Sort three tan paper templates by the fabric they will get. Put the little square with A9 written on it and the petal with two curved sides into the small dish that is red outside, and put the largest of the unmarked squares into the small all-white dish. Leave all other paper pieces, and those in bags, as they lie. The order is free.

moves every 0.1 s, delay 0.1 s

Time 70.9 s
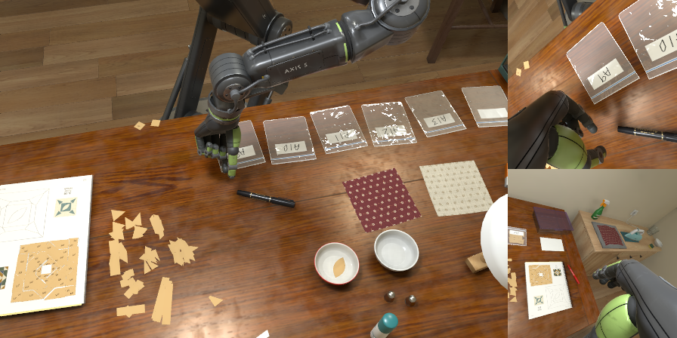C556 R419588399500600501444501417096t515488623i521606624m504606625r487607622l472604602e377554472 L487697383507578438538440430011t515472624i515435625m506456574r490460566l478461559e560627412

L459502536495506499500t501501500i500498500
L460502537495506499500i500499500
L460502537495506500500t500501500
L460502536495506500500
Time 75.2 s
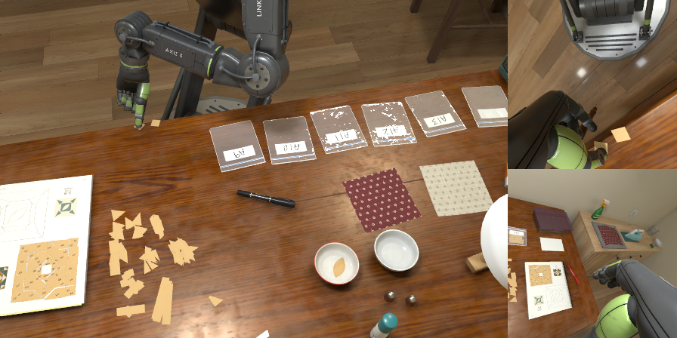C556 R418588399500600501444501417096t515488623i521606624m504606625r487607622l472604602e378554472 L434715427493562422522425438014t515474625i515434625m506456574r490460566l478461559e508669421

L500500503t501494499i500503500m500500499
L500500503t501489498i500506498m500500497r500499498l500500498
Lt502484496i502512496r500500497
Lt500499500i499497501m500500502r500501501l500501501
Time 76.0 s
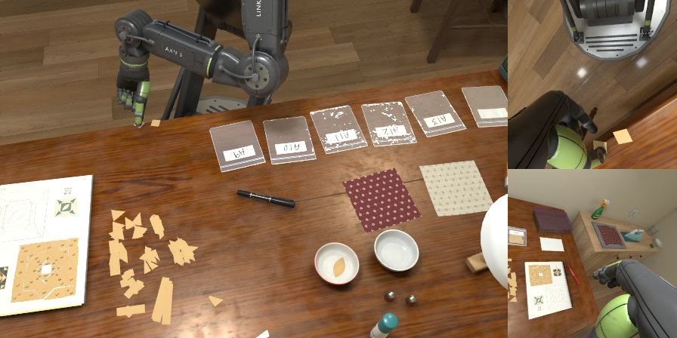C556 R418588399500600501444501417096t515488623i521606624m504606625r487607622l472604602e378554472 L434715428493562422522425438011t514472624i515436625m506456574r490460566l479461560e507669422

L500499499t501491498i501507498m500500498r500500498l500500498
L500499498t501488497i501508498m500500497r500500497l501500497
L500498499t501491498i501504499m500500497
L500498500t501490498i500503499m500500497r500500497l501499497
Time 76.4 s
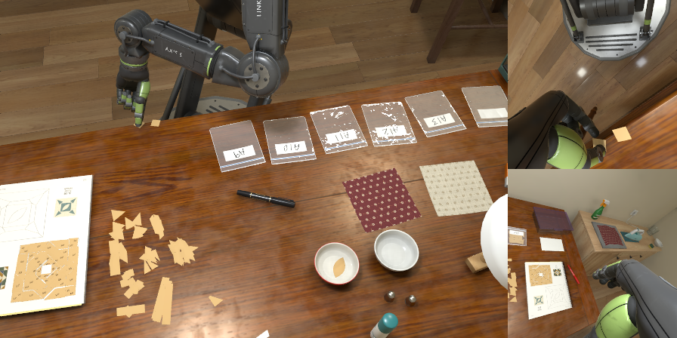C556 R419588399500600501444501417096t515488623i521606624m504606625r487607622l472604602e378554472 L434714427493562422522425438003t515469624i516445624m506456572r490460564l479461557e507669421

L500498500t501491498i500503499m500500497r500500497
Lm500500497r500500497l500500498
L500498500t501492498m500500497r500500497l500500498
Li500501500m500500497l500500498
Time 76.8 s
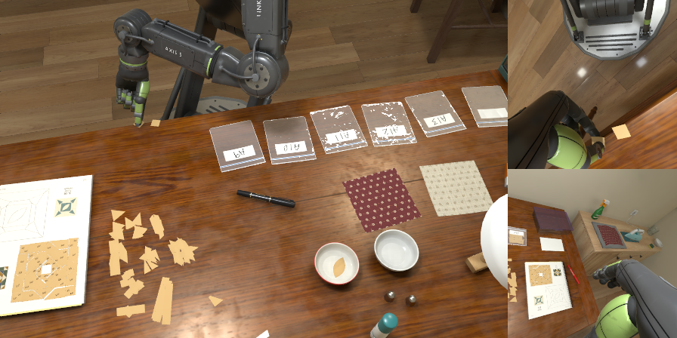C556 R418588399500600501444501417096t515488623i521606624m504606625r487607622l472604602e378554472 L434714427493563422522425438000t515465623i517448623m507456568r491460560l479460555e507668421

L500498500t501493498i500502500m500500497r500499497l500499498
L500497500t501493498m500500497l500499498
L500497500r499499498
L500497500t501497500i500501500m500499499r499498499
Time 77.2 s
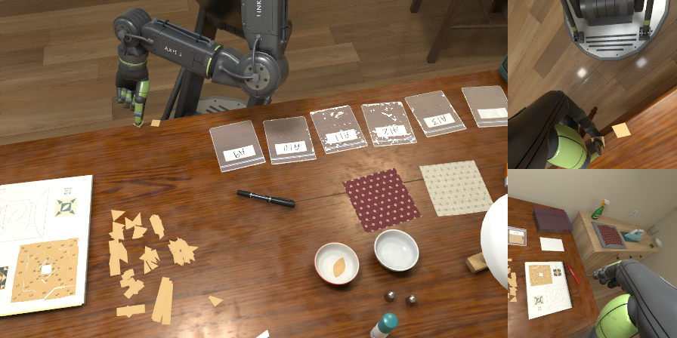C556 R418588399500600501444501417096t515488623i521606624m504606625r487607622l472604602e378554472 L434713427493563422522425438000t515462623i517447623m507456564r491459557l479459552e507668421

L500496500m500500501r499499501l500500501
L500496500
L500496501t500496499i500503499m500500502
L500495501r500500501l501500501
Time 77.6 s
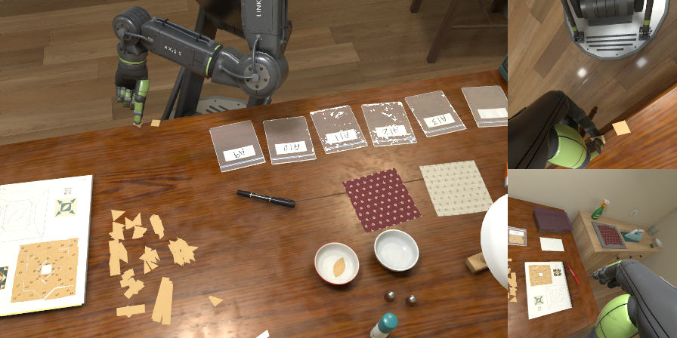C556 R418588399500600501444501417096t515488623i521606624m504606625r487607622l472604602e377554472 L434712427493563422522425438000t515461623i517447624m507456565r490458558l478459553e507668421

L500494501t501496499
L500493501t501495499i501504499
L500493501t501494498i501505498m500500499r500500499l500500499
Lt501493498i501506498m500500498r500499498
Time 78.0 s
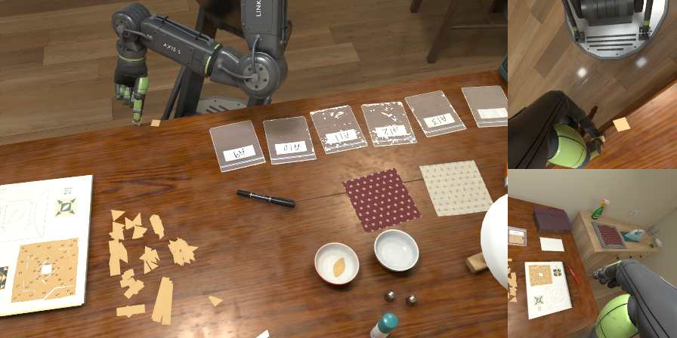C556 R418588399500600501444501417096t515488623i521606624m504606625r487607622l472604602e378554472 L434710427493563422522425438000t515461624i517447624m507456566r490458559l479459553e507668420

L500498501l500499498
Lm500500498r500499498
hold
Li501507498
hold
L500500501
Lt501491497
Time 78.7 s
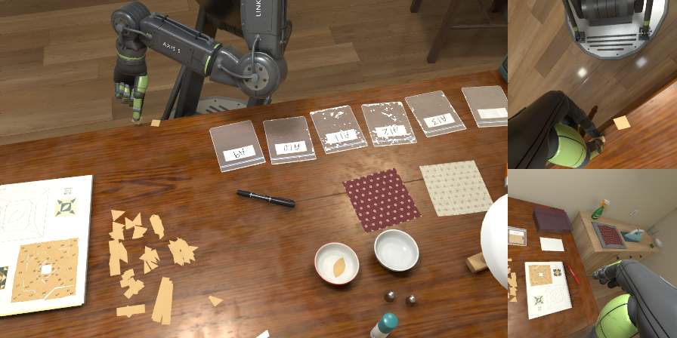C556 R418588399500600501444501417096t515488623i521606624m504606625r487607622l472604602e378554472 L434709427493563422522425438000t515461624i517447624m507455563r490457556l478458551e507668420

hold
hold
L501495497t501492498i501506498
L502489491t501493498i501505498
